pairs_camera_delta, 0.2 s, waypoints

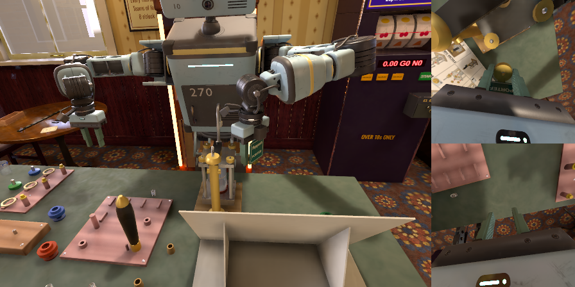R -447 -2 860, 4 88 47, -99 -2 13, 38. L 103 42 698, 5 88 47, 74 -35 58, 37. Base. Camera 1346, -5 -88 -47

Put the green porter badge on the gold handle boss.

R: position x=+0 y=+0 z=+0 | L: position x=-37 y=-36 z=-31 rotation rx=+0.5 ry=+15.0 rz=+8.0 grip=-10 | base forward=+0 left=+0 turn_left=+0.0
